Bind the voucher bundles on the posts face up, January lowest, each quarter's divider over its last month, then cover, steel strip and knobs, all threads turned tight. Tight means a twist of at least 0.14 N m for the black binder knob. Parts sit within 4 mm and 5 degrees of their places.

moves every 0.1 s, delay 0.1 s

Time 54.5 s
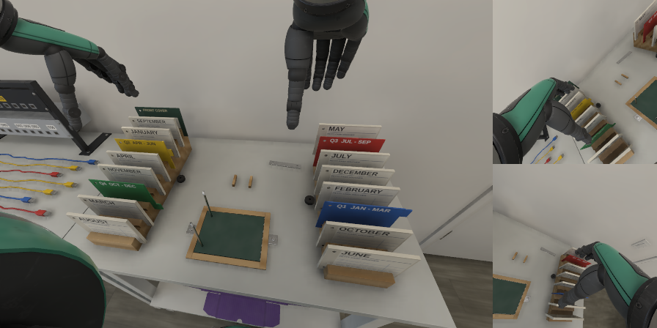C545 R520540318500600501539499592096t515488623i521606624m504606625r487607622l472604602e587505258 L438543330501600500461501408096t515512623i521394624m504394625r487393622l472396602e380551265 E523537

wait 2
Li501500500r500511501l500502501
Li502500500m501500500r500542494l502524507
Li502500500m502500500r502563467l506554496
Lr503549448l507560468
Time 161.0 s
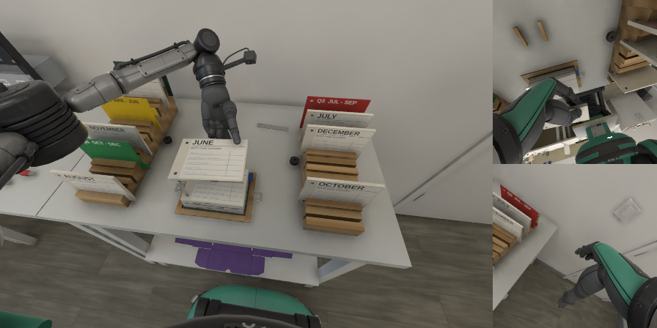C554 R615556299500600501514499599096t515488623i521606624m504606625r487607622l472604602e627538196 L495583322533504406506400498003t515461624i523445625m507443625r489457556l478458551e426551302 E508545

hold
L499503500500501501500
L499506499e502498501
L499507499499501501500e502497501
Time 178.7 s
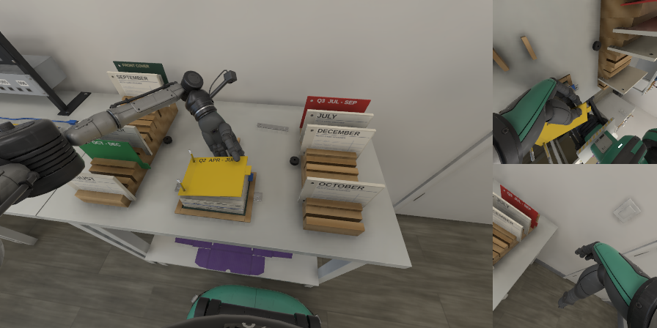C554 R615556299500600501514499599096t515488623i521606624m504606625r487607622l472604602e627538197 L494597322538494408466406492000t516460624i524445625m506448625r489457556l478458551e420562296 E508545

L501499502501501499500t500501500i500498500m500498500
L502498508507501498500t500501500i500497500m500497500
L503496515514500498500t500502500i500497500m500497500
L503493516518499498500t500506500i500495500m500493500r500500503l501502502e494487502
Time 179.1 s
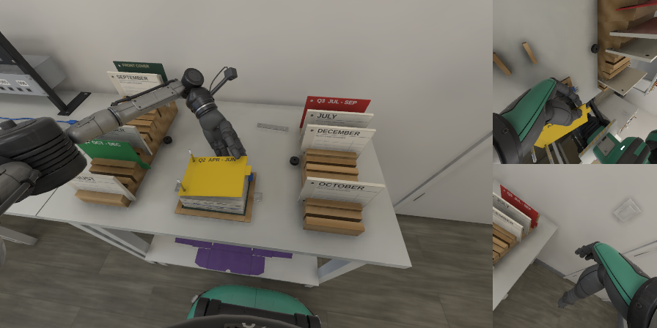C554 R615556299500600501514499599096t515488623i521606624m504606625r487607622l472604602e627538197 L495597325537499407464408486004t516462625i524443626m506445625r489457556l478458551e421562296 E508545

L504487513519499498500i500497500r500501504l500501503
L508476506519497499500i500498500r500502507l501502506
L512466501519495501500t499501500
L515461498519495501500r500499503l500500503
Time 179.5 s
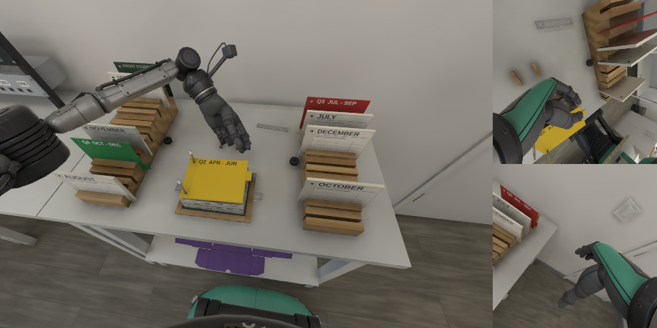C554 R615556299500600501514499599096t515488623i521606624m504606625r487607622l472604602e627538197 L498591329540524411464415461014t516468625i524439626m506439625r490459562l478461556e417557296 E508545

L518463499519495501500t500502500i500498500m500498500r500500502l500500502
L523469501519495501500r500500502
L529474503519494501500t500501500i500499500r500501502e501482505
L535480506518495501500l501500501
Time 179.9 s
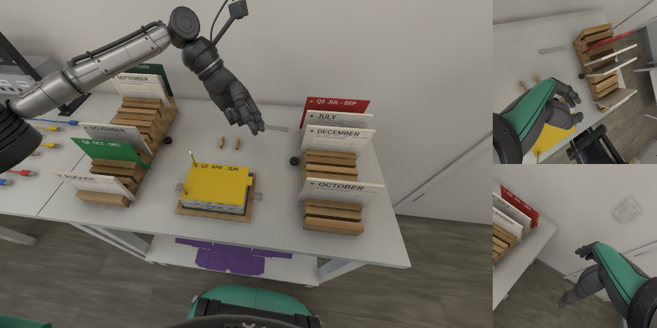C554 R615556299500600501514499599096t515488623i521606624m504606625r487607622l472604602e627538197 L506577330545548425469429437017t515469625i524437626m506437625r490459565l478461559e412549296 E508545

L539484508518495501500
L541487510519495501500
L542488510519494501500
L542488510519494501500
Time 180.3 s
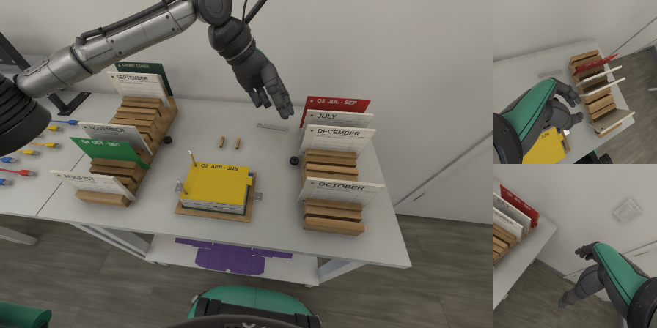C554 R615556299500600501514499599096t515488623i521606624m504606625r487607622l472604602e627538197 L523571334549566443476448418017t515469625i524437626m506437625r490460566l479461560e418543300 E508545

L542488509519495501500
L542489509519495501500e529484509
L542491509519494501500
L541495507520494501500
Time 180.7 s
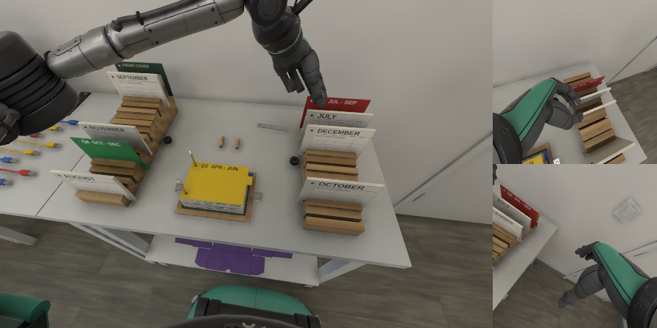C554 R615556299500600501514499599096t515488623i521606624m504606625r487607622l472604602e627538197 L540567339551579467483472406017t515469625i524437626m506437625r490460566l479461560e430538304 E508545

L540501504520494501500
L538509499519494501500
L536516496519494501500e534500501
L532518494517495500500e532502499
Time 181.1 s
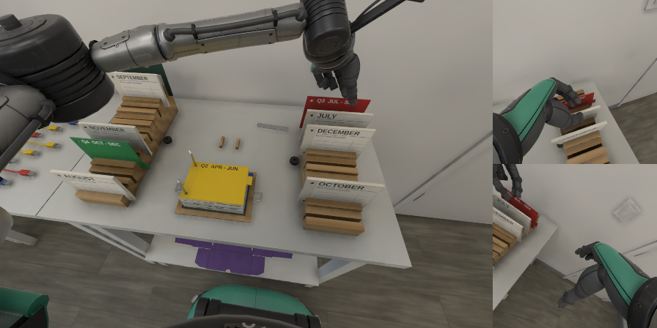C554 R615556299500600501514499599096t515488623i521606624m504606625r487607622l472604602e627538197 L557568341551586494491498400017t515469625i524437626m506437625r490460566l479461560e444535306 E508545

L526516494514496500500
L514511496508498500500
L505505499503499500500
hold
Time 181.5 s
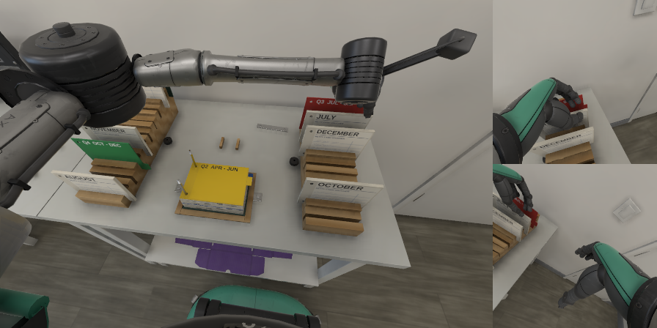C554 R615557299500600501514499599096t515488623i521606624m504606625r487607622l472604602e626538197 L566574340551586510495514401017t515469625i524437626m506437625r490460566l479461560e454536306 E508545

L499500500
hold
hold
hold
L499508501501500501500
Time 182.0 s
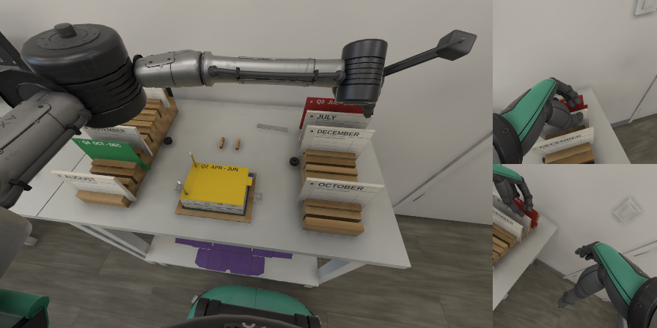C554 R615556299500600501514499599096t515488623i521606624m504606625r487607622l472604602e626538197 L566574340551586510495514401017t515469625i524437626m506437625r490460566l479461560e455537306 E508545

L499515501
L500519500
L500516500
L500510500
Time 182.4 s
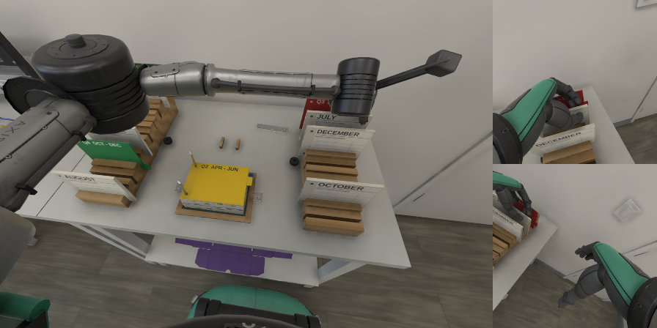C554 R615556299500600501514499599096t515488623i521606624m504606625r487607622l472604602e627538197 L566581341550586511495515401017t515469625i524437626m506437625r490460566l479461560e455539306 E508545

hold
hold
Lt500496500i500503500m500503500
Lt500494500i500506500m500505500
Lt500494500m500505500
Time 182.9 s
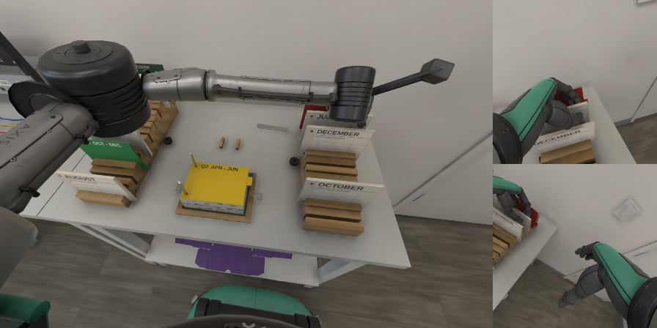C554 R615556299500600501514499599096t515488623i521606624m504606625r487607622l472604602e627538197 L566582341550586511495515401016t515468625i524438626m506438625r490460566l479461560e455541306 E508545

Lt500495500i500506500m500505500
Lt500495500i500506500m500505500
Lt500500499i500501500m500505500
Lt500493497i499503498m500502498
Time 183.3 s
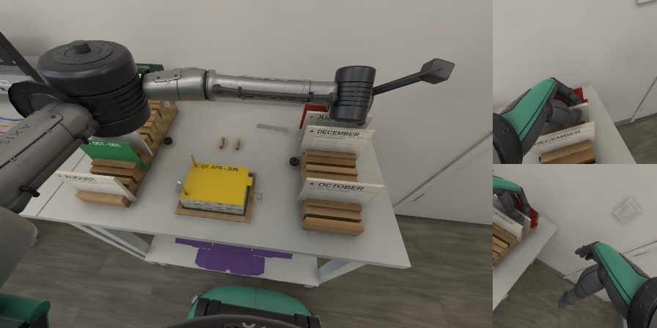C554 R615556299500600501514499599096t515488623i521606624m504606625r487607622l472604602e627538197 L566582341550586511495515401005t515463625i524444626m507444626r490460566l479461560e455541306 E508545

L500501499t501487495i498506497m499503497r500500497l500500498
Lt502483494i498508497m499505496l501500497
Lt502485495m499506497r500500497
Lr500500497l501499497
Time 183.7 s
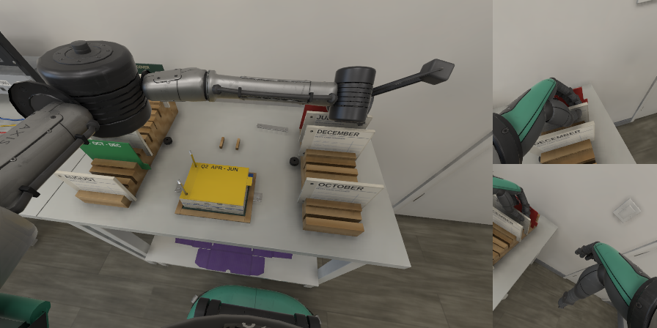C554 R615556299500600501514499599096t515488623i521606624m504606625r487607622l472604602e626538197 L566582341550586511495515401003t515461624i524444626m506444625r490460564l479461558e455541306 E508545

hold
Lr500500497l500500498
Lr500499497l500500498
L500498500
L500486500r500499497l500499498e500491501
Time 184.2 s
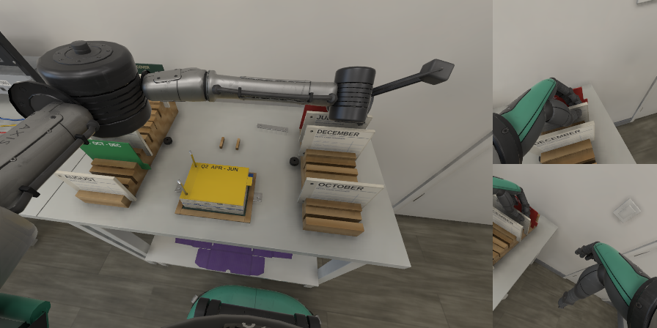C554 R615556299500600501514499599096t515488623i521606624m504606625r487607622l472604602e626538197 L566582341550586511495515401002t515461624i524444626m506444625r490459559l479460554e455541306 E508545

L500472500e500483501
L500459500497499500500e500479501
L499452501493500501500t501486495r500499499l500499499e501477500
L496451501489500502500e502477499
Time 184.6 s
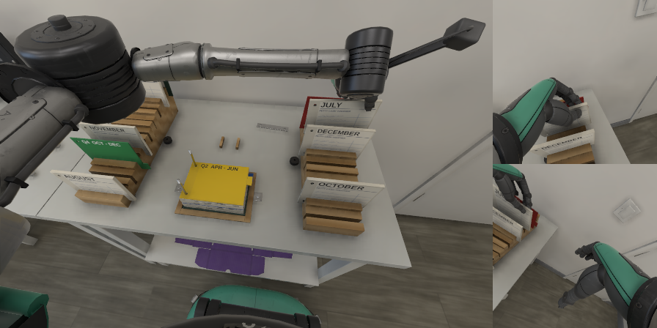C554 R615556299500600501514499599096t515488623i521606624m504606625r487607622l472604602e627538196 L566569340550586509496512401003t515461624i524445626m506444625r490459557l478459552e455535306 E508545

L492453500485500503500e501479498
L484469498482500503500e496488499
L477487496481501503500e490498501
L471501496481501503500e483504502
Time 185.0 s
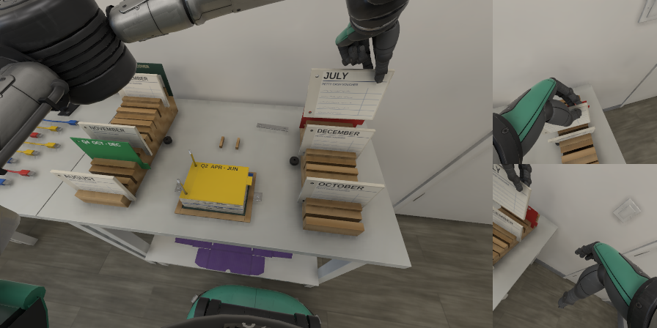C554 R615556299500600501514499599096t515488623i521606624m504606625r487607622l472604602e626538197 L561554339547588489496490401002t514461624i524445626m506443625r490458556l478458551e455527306 E508545

L468509495480501503500e481508502
L468512494480500503500
L468513494480500503500
L467513494481501503500
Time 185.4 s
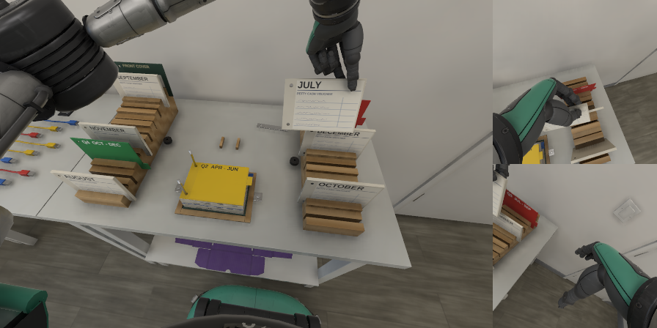C554 R615556299500600501514499599096t515488623i521606624m504606625r487607622l472604602e627538196 L548558336544583464495462407002t514461624i524445625m506443625r490458556l478458551e447530306 E508545

L467513494481501504500
L467514494480501504500
L468514494480500503500
L468514494480500503500t504486495m500508496r500499499
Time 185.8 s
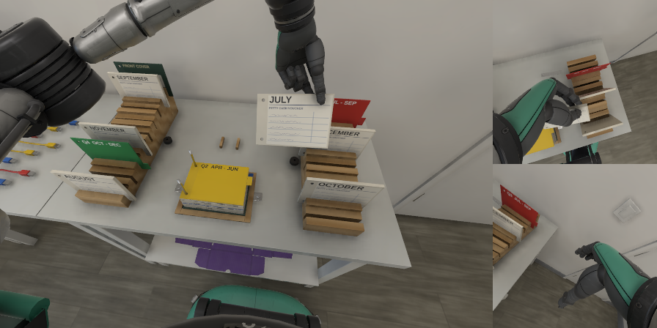C554 R615556299500600501514499599096t515488623i521606624m504606625r487607622l472604602e627538197 L534563332540571442496438422002t514461624i524446625m506443625r490458556l478458551e440536306 E508545

L468515494480501504500
L469515494480501504500e488510497
L469515494480501503500e488510497
L469516494481501503500
